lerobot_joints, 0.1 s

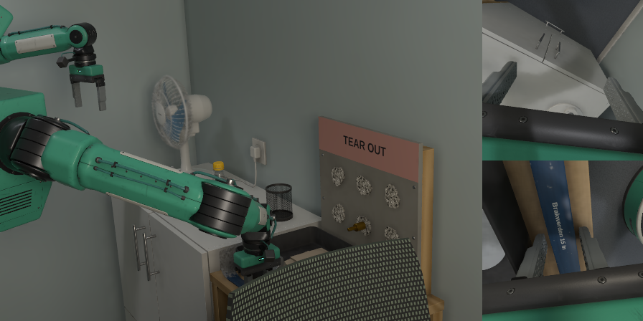R joints 53 66 -81 97 72 -67 -37, 512 -434 13, 0 1 -100, -94 33 0, 41. L joints 116 47 -96 107 110 -97 60, 532 222 443, 0 0 -100, 0 100 0, 110. Torso joints 659. Base. Camera -658 -1472 822, 71 65 -28, 66 -75 -6
{"right_j1.pos": 52.9, "right_j2.pos": 66.0, "right_j3.pos": -81.0, "right_j4.pos": 97.1, "right_j5.pos": 71.6, "right_j6.pos": -66.8, "right_j7.pos": -37.1, "right_grip.pos": 37, "left_j1.pos": 115.5, "left_j2.pos": 47.3, "left_j3.pos": -96.2, "left_j4.pos": 107.1, "left_j5.pos": 110.2, "left_j6.pos": -97.0, "left_j7.pos": 60.1, "left_grip.pos": 100, "t1.pos": 659.2, "forward.pos": 0.0, "left.pos": 0.0, "turn_left.pos": 0.0}

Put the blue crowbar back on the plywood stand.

{"right_j1.pos": 53.3, "right_j2.pos": 66.6, "right_j3.pos": -80.7, "right_j4.pos": 98.0, "right_j5.pos": 71.8, "right_j6.pos": -67.5, "right_j7.pos": -37.0, "right_grip.pos": 37, "left_j1.pos": 115.6, "left_j2.pos": 47.3, "left_j3.pos": -96.2, "left_j4.pos": 107.1, "left_j5.pos": 110.2, "left_j6.pos": -97.0, "left_j7.pos": 60.1, "left_grip.pos": 100, "t1.pos": 659.3, "forward.pos": 0.0, "left.pos": 0.0, "turn_left.pos": 0.0}
